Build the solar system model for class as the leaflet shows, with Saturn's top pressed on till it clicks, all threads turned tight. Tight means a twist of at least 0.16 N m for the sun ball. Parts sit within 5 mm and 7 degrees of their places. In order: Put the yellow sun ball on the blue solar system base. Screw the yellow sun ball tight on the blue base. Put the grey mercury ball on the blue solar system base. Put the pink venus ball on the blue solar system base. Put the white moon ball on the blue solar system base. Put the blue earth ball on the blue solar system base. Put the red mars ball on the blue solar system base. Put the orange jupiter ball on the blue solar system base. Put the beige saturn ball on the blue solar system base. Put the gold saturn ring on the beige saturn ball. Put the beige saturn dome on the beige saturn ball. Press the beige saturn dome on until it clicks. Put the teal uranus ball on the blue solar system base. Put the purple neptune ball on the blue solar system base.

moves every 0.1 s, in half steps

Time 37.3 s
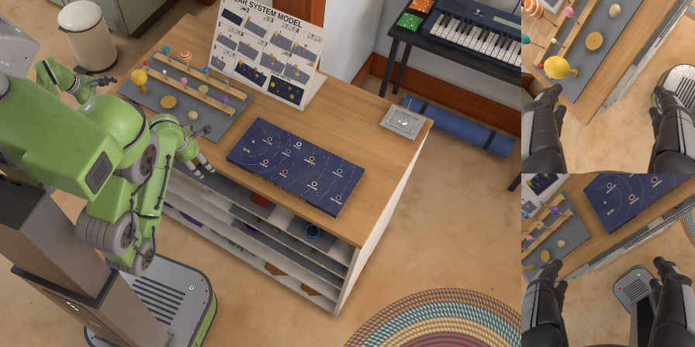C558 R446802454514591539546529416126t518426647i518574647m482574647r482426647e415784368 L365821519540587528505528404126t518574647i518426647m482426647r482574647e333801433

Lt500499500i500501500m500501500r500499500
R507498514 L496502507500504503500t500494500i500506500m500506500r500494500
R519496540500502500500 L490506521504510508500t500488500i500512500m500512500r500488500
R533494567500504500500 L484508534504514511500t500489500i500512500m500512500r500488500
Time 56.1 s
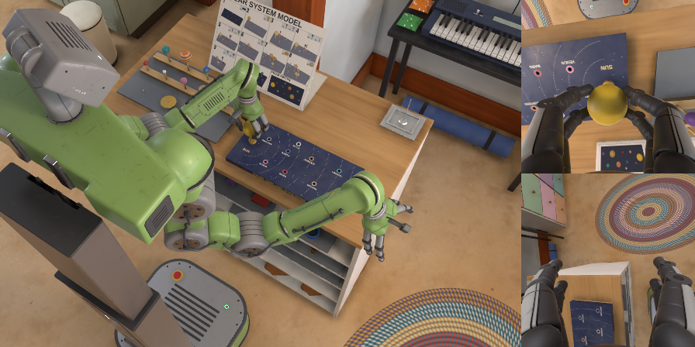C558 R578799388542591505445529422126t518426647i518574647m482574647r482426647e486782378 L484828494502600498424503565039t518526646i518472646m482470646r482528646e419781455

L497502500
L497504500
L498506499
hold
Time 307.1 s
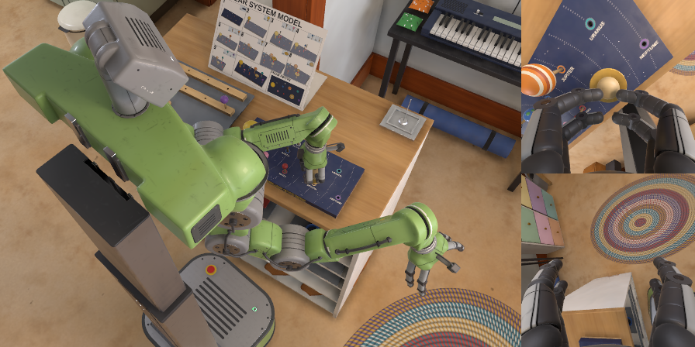C558 R603799364542591497432529433126t518426647i518574647m482574647r482426647e512783370 L531831452495600499517500401013t518516630i518487630m482487630r482513630e457776443

Li500499501
Lt500500501m500496502r500504502
hold
L497500500
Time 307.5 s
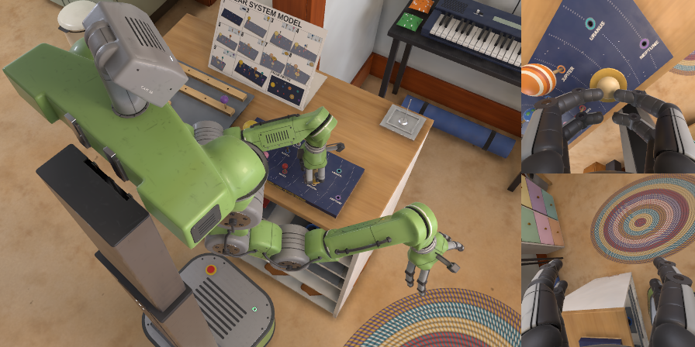C558 R603799364542591497432529433126t518426647i518574647m482574647r482426647e512783370 L531831452495600499517500401012t518514630i518486631m482486630r482514630e457776443

L497502500
L497504500
L497504500
L494506500
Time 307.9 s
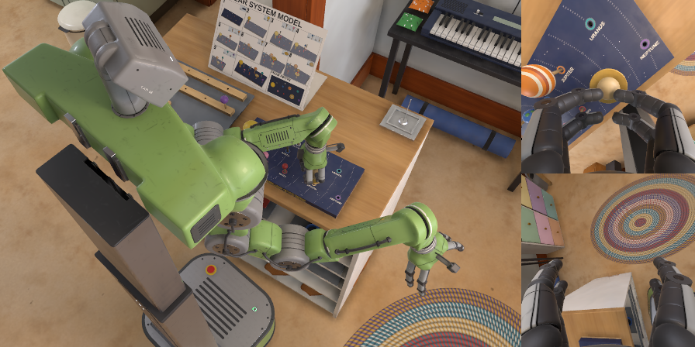C558 R603799364542591497432529433126t518426647i518574647m482574647r482426647e512783370 L531831452495600499517500401012t518514630i518486630m482486630r482514631e457776443

L494508500
L494510500t501501501
L494512500
L493514499
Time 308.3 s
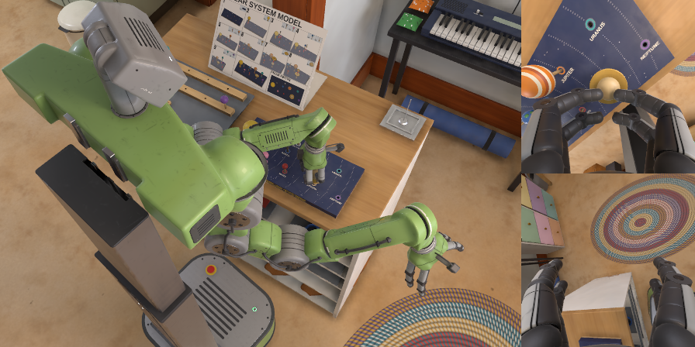C558 R603799364542591497432529433126t518426647i518574647m482574647r482426647e512783370 L531832452496600499517500401012t519514630i518486630m482486630r482514631e457776443

L493516499
L493518499t500501502i500500502
L492520501
Lt500501503
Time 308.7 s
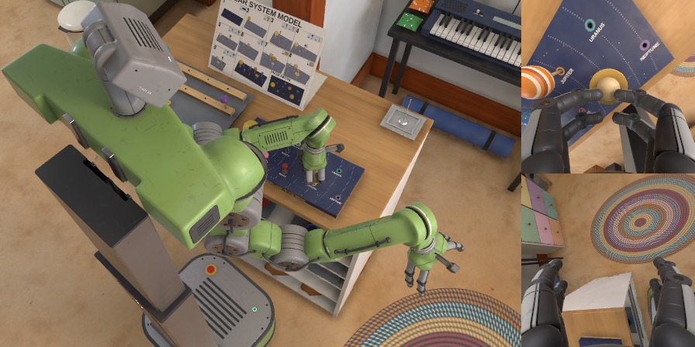C558 R603799364542591497432529433126t518426647i518574647m482574647r482426647e512783370 L531832452497600499517500401012t519514629i518486629m482486630r482514631e457777443

Lt500500501i500501501m500502499r500498499
Lt500498500i500504499m500505497r500495497
Lt500497500i500505499m500507497r500494497
Lt500497500r500495498
L492514501i500506499
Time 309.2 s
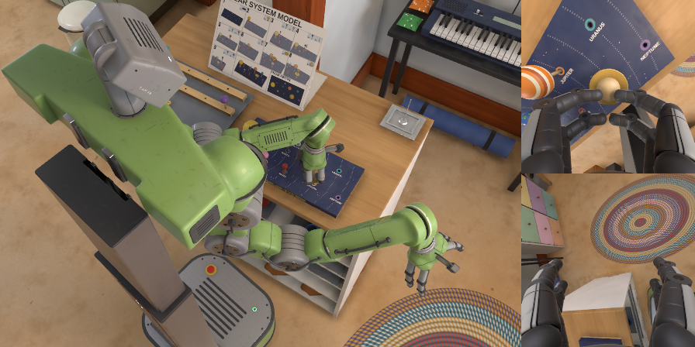C558 R603799364542591497432529433126t518426647i518574647m482574647r482426647e512783370 L531832452497600499517500402013t519514628i518486628m482492628r482509628e457777443

L493510499m500501500
L494506500i500505500m500499501r500501501
L494502500t500498501i500503501m500497501r500502501
L496500502m500496501r500503501
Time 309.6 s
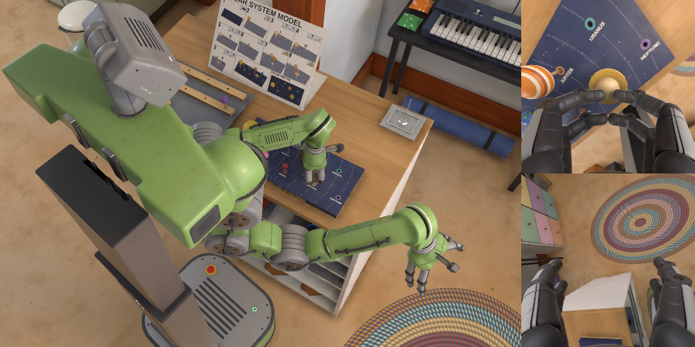C558 R603799364542591497432529433126t518426647i518574647m482574647r482426647e512783370 L531832452496600499517500401008t519513628i518489627m482492628r482508628e457777443

L496498502t500500502i500499502m500496501r500503501
L496498502m500497501r500503501
L496496499t500501501i500498501
L496490499i500498501r500502501
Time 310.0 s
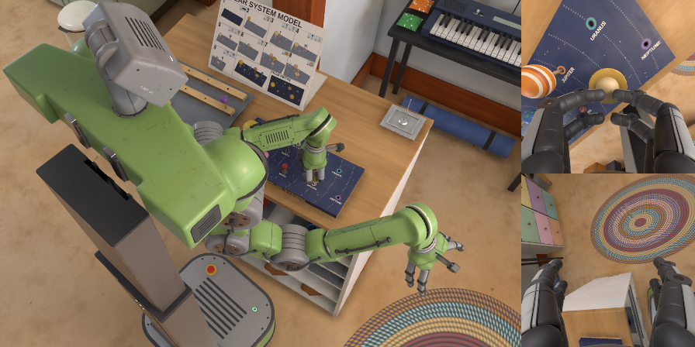C558 R603799364542591497432529433126t518426647i518574647m482574647r482426647e512783370 L531832452495600499517500402007t519512630i518489629m482488629r482512629e457776443

L497482500i500498501m500499501
L497474500t500502501i500498501m500498501r500502501
L497466500i500498501
L497474497
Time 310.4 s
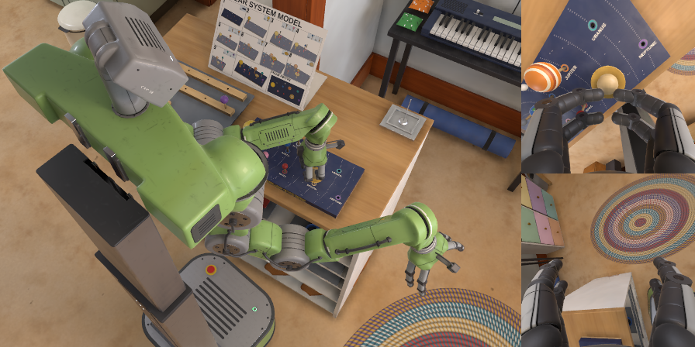C558 R603799364542591497432529433126t518426647i518574647m482574647r482426647e512783370 L531827452495600499517500402011t519514630i518487630m482487630r482513630e457774443

hold
hold
L497488500
L497476500
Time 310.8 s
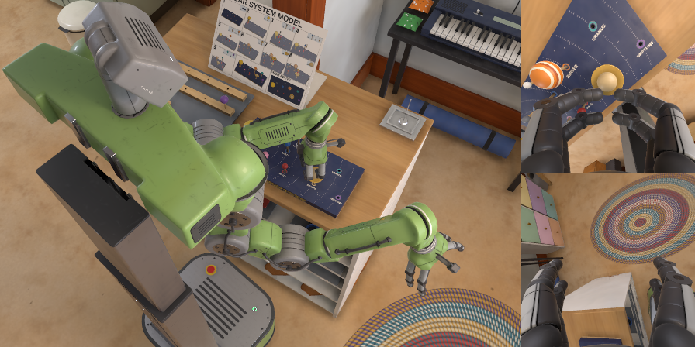C558 R603799364542591497432529433126t518426647i518574647m482574647r482426647e512783370 L531825452495600499517500401012t519514631i518486630m482486630r482514630e458773443

L497472500
L497474500
L497484500
L497492500
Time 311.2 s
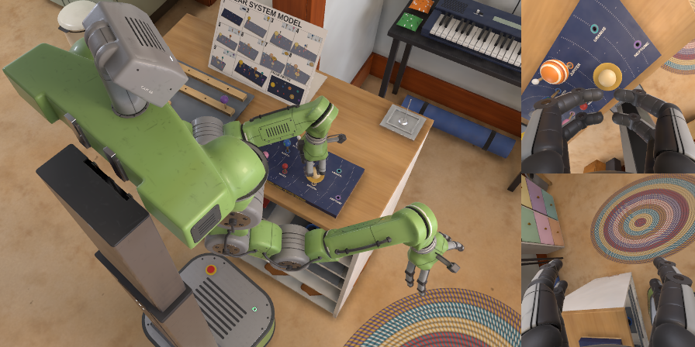C558 R603799364542591497432529433126t518426647i518574647m482574647r482426647e512783370 L531820452495600499517500401012t519514631i518486630m482486630r482514630e458771443

hold
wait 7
Lt500502502i500498502m500498502r500502502
Lt500512510i500487511m500487511r500513511
Lt500534518i500466518m500466518r500534518
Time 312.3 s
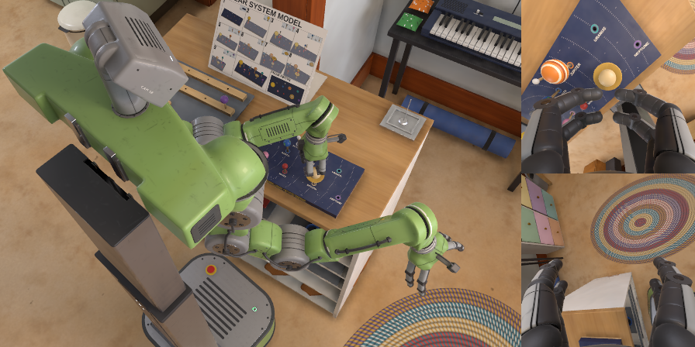C558 R603799364542591497432529433126t518426647i518574647m482574647r482426647e512783370 L531820452495600499517500401019t519518634i518483634m482483634r482517634e458771443

Lt500547515i500454515m500454515r500546515
Lt500544505i500458506m500458506r500543506
Lt500527498i500472499m500472499r500528499
Lt500513497i500484497m500484497r500516497
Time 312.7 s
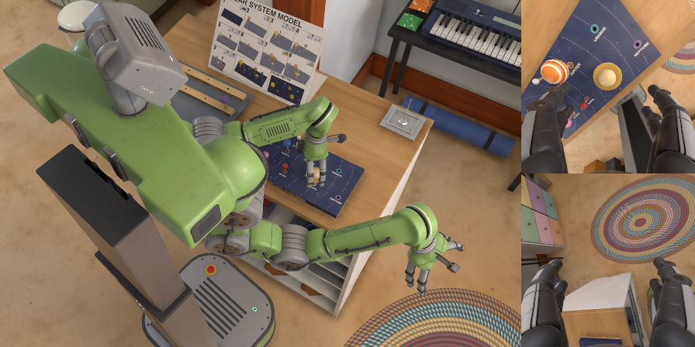C558 R603799364542591497432529433126t518426647i518574647m482574647r482426647e512783370 L531820452495600499517500401119t519569648i518434648m482434648r482566648e458771443

hold
hold
hold
L495480519501490498500t500497500i500502500m500502500r500498500
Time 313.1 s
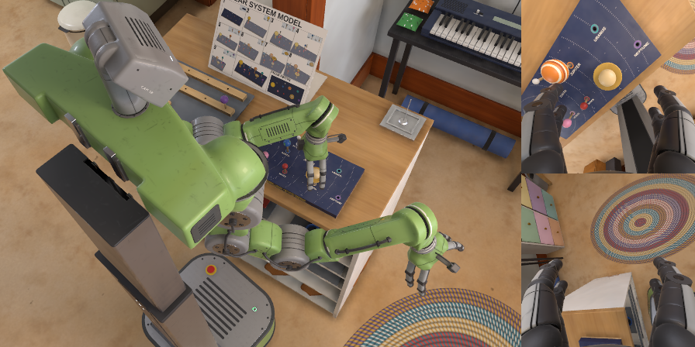C558 R603799364542591497432529433126t518426647i518574647m482574647r482426647e512783370 L531820452495600499517500401126t519574646i518426647m482427646r482574646e458771443

L489464541500478497500t500488500i500507500m500508500r500492500
L477458567500460494500t500487500i500512500m500512500r500488500
L466464587500446494500t500489500i500511500m500512500r500488500
L457468597501436493500t500493500i500511500m500512500r500489500
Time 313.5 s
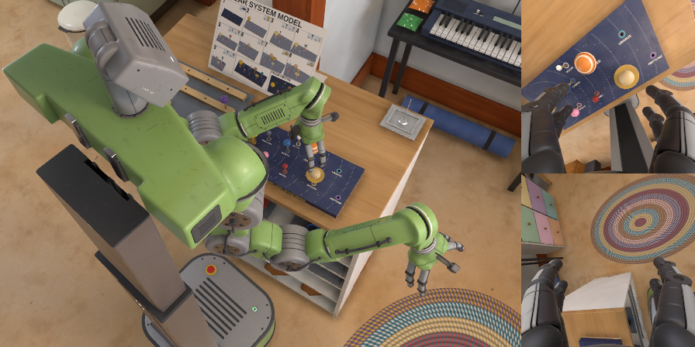C558 R603799364542591497432529433126t518426647i518574647m482574647r482426647e512783370 L527813465499600498542499409107t519561647i518438647m482438647r482562647e455770448

L450472596501432493500t500495500i500511500m500512500r500489500
L444478594501428493500t500496500i500511500m500512500r500488500e464506530
L441480592501426493500t500495500i500511500m500512500r500489500e464508527
L438484589502424491500t500493500i500511500m500512500r500488500e461506525
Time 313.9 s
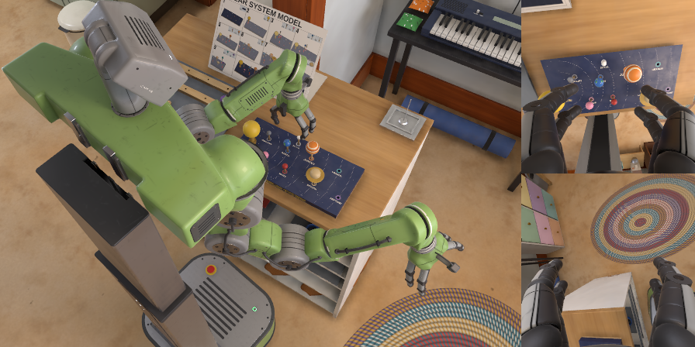C558 R603799364542591497432529433126t518426647i518574647m482574647r482426647e512783370 L517808485506600499581495442088t519554647i518450647m482452647r482549647e447772455

L436486588501422490500t500492500i500511500m500512500r500488500e462508520
L435488586501420490500t500492500i500511500m500512500r500488500e462510517
Re502500501 L435492584501420490500t500491500i500512500m500511500r500488500e467520517
L434494578499422489500t500491500i500511500m500505500r500495500
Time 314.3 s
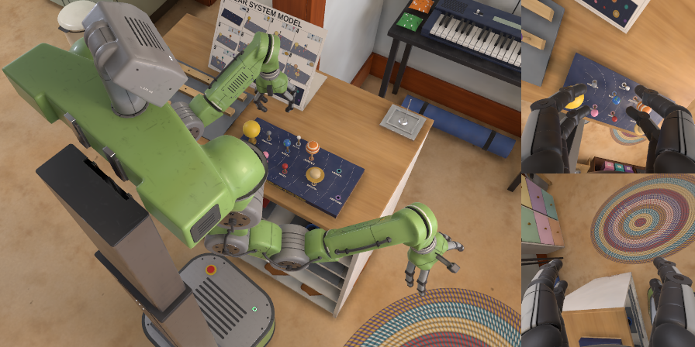C558 R603799364542591497432529433126t518426647i518574647m482574647r482426647e512783370 L504805503513599505599487495065t519544647i518463647m482466647r482535647e439774458

L433494577499422489500t500491500i500505500m500504500r500495500
L434494575500422487500t500488500i500504500
L434496572500422487500t500494499i500510498m500511498r500488498
L432498571500422487500t500499500i500502500m500501500r500498500
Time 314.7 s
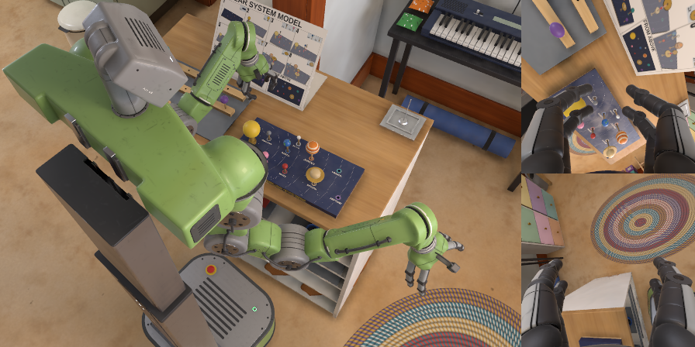C558 R603799364542591497432529433126t518426647i518574647m482574647r482426647e512783370 L491804519518598512584478549045t519532647i518471647m482471646r482529647e433779462

L431500573499422486500t500499500i500501500m500501500r500499500
L432500571500422484500t500497501i500496501m500496501r500504501
L431500570500422484500t500497500
L429502568499422483500t500498500r500502500
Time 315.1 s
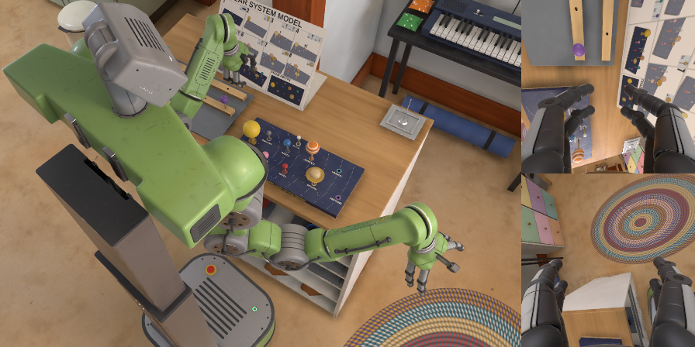C558 R603799364542591497432529433126t518426647i518574647m482574647r482426647e512783370 L477804534519596522542472586043t519530647i518471647m482471647r482528647e428784465

L426502569500422482500i500499500
L424504569500422482500
L424506569501422480500
L422506570502422479500
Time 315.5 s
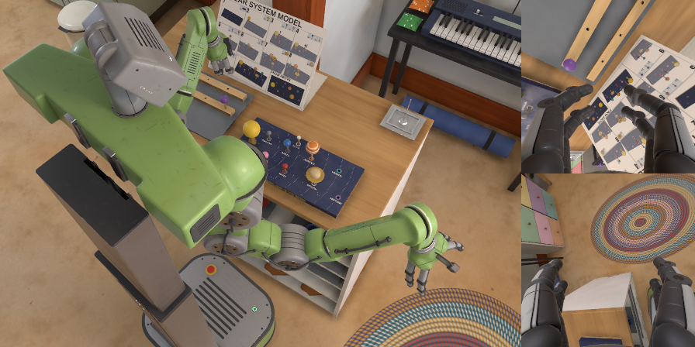C558 R603799364542591497432529433126t518426647i518574647m482574647r482426647e512783370 L461805549517593531485471595043t519530647i518470647m482471647r482530647e424787469

L419508571502424479500
L416510568501426477500
L415512567501426477500
L413514566504428477500
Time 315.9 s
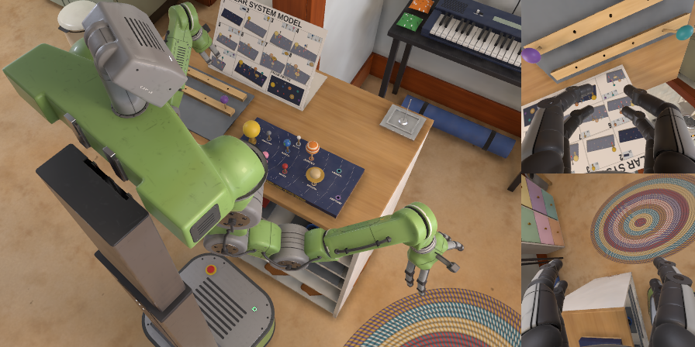C558 R603799364542591497432529433126t518426647i518574647m482574647r482426647e512783370 L444808564513591540434478572043t519530647i518470647m482471647r482530647e419788474

L412516564505430478500
L412518561505436478500
L410520560505440478500
L410524554505442481500
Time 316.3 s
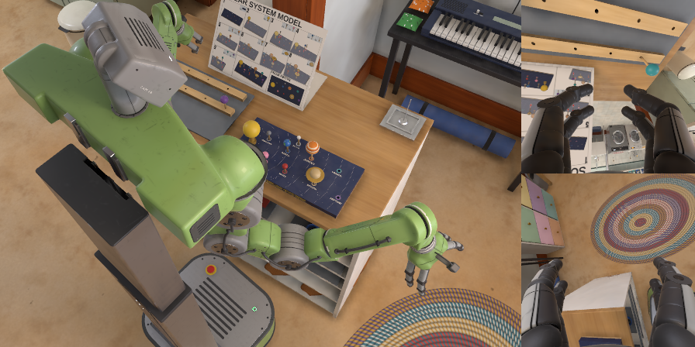C558 R603799364542591497432529433126t518426647i518574647m482574647r482426647e512783370 L426811577506588547406489533043t519530647i518470647m482471647r482530647e414788479

L409528552505446481500
L413532541504456485500
L420534532505466491500
L442534522504478495500
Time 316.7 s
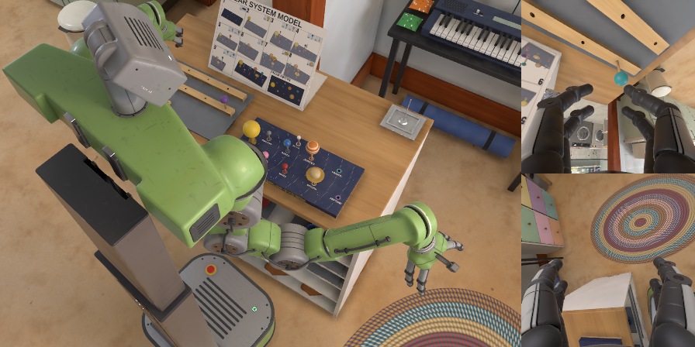C558 R603799365542591497432529433126t518426647i518574647m482574647r482426647e512783370 L408818587500587550400500501043t519530647i518470647m482471647r482530647e409788482

L463530516
L484520507500496500500
L493506502
L500500500502500501500
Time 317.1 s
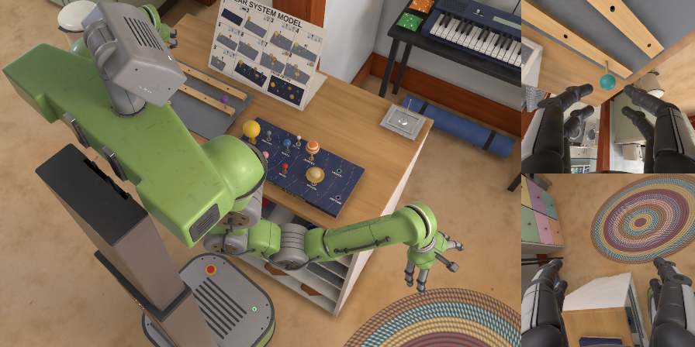C558 R603799365542591497432529433126t518426647i518574647m482574647r482426647e512783370 L402822590498586550400501495043t519530647i518470647m482471647r482530647e407787483

hold
hold
hold
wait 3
L501498496
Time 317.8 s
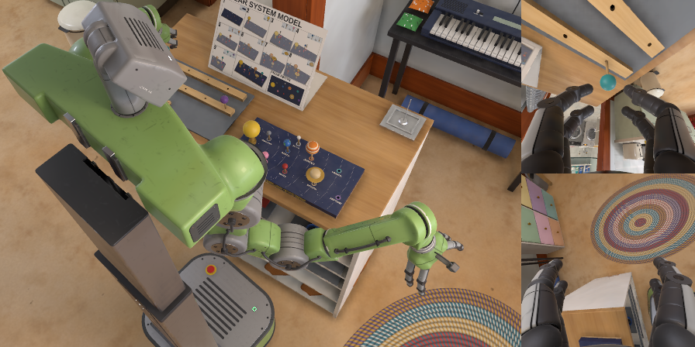C558 R603799365542591497432529433126t518426647i518574647m482574647r482426647e512783370 L402823590498586551400500496043t519530647i518470647m482471647r482530647e407788483

hold
hold
hold
L499514507i500501500r500499500
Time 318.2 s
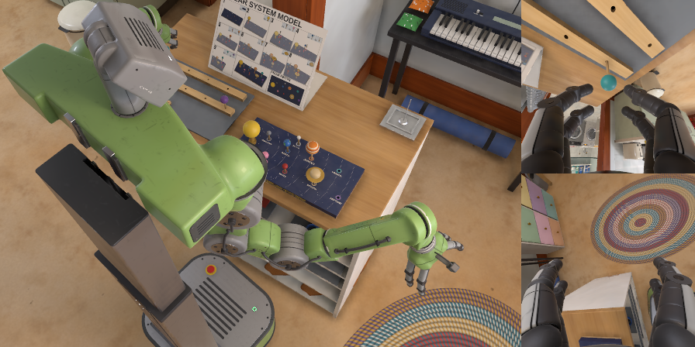C558 R603799364542591497432529433126t518426647i518574647m482574647r482426647e512783370 L403822589498586551400500496043t519530647i518470647m482471647r482530647e408788483

L499530517
L500532518
L500524513
L499516507
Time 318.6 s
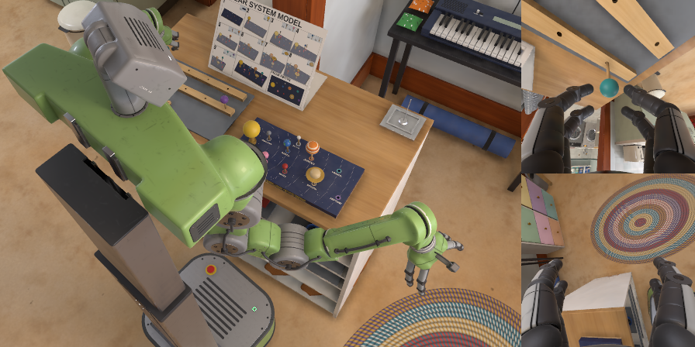C558 R603799365542591497432529433126t518426647i518574647m482574647r482426647e512783370 L403828593498586551400500496042t519530647i518471647m482471647r482529647e408787485

L497510503
hold
L498498499
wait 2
Lt500495500i500506500m500505500r500495500
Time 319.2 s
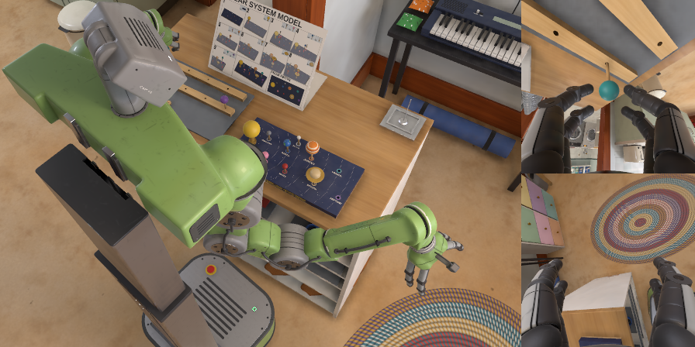C558 R603799364542591497432529433126t518426647i518574647m482574647r482426647e512783370 L403830594498586551400500496042t519530647i518471647m482471647r482529647e408787485

hold
Lt500495500i500506500m500505500r500495500
Lt500495500i500506500m500505500r500495500
Lt500495500i500506500m500505500r500495500
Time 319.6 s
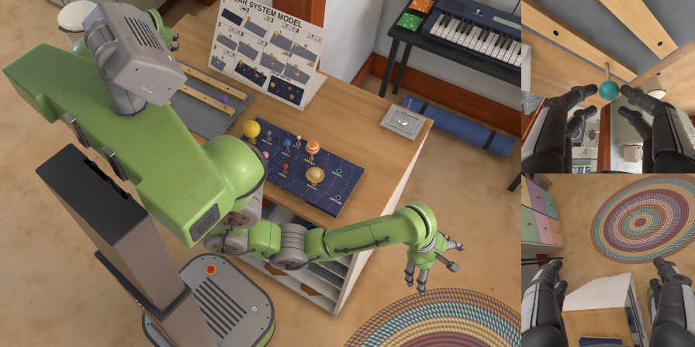C558 R603799365542591497432529433126t518426647i518574647m482574647r482426647e512783370 L403830594498586551400500496030t519523647i518478647m482476647r482523647e408787485

Lt500495500i500506500m500505500r500495500
Lt500500499i500501500m500505500r500495500
Lt500500499i500501499m500505500r500495500
Lm500505500r500495500
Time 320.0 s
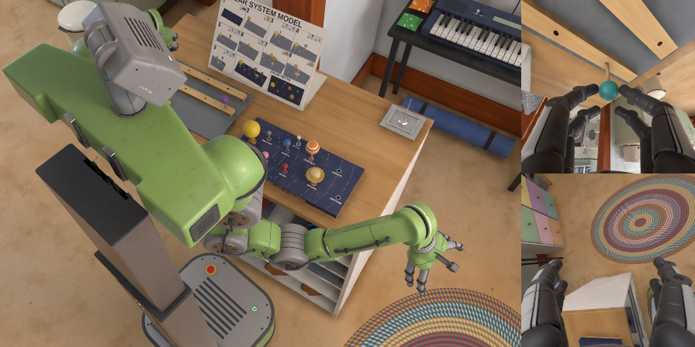C558 R603799364542591497432529433126t518426647i518574647m482574647r482426647e512783370 L403830594498586551400500496027t519522647i518479648m482481647r482518647e408787485

Lm500506500r500495500
Lm500506500r500495500
Lm500506500r500495500
Lm500506500r500495500
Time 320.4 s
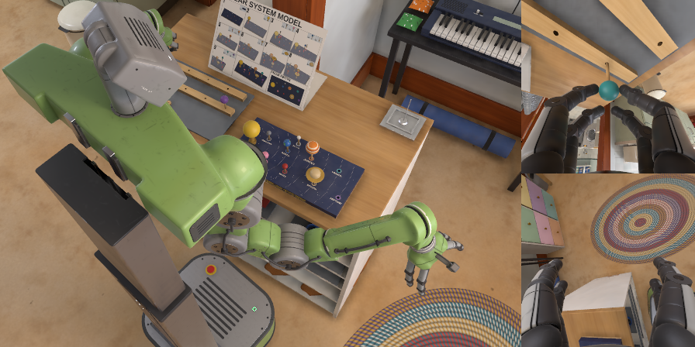C558 R603799365542591497432529433126t518426647i518574647m482574647r482426647e512783370 L403830594498586551400500496028t519523646i518479647m482488647r482512647e408787485

Lm500506500r500495500
Lm500506500r500495500
Li500503499m500502499r500498499
Lt500491497i500515495m500512493r500488494
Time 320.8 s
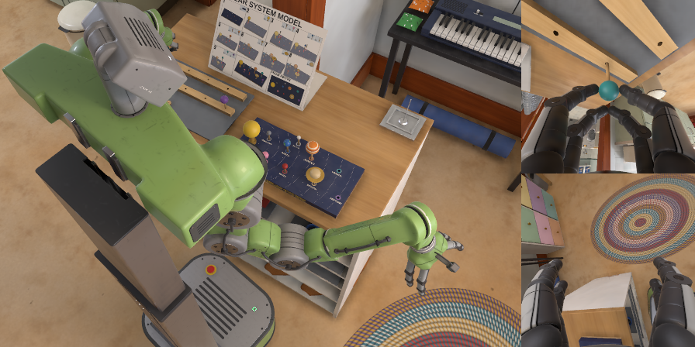C558 R603799365542591497432529433126t518426647i518574647m482574647r482426647e512783370 L403830594498586551400500496028t519523646i518479647m482493647r482508647e408787485

Lt500482493i500526489m500523485r500477486
Lt500477490i500532484m500529480r500471481
Li500531485m500528482
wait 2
L500490497
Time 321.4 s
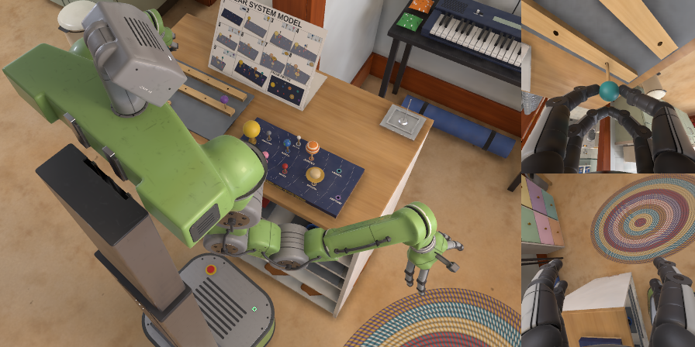C558 R603799365542591497432529433126t518426647i518574647m482574647r482426647e512783370 L403830594498586551400500496023t519521646i518481646m482496645r482506645e408787485

L500480497
L498476499
L498476499
L501472498
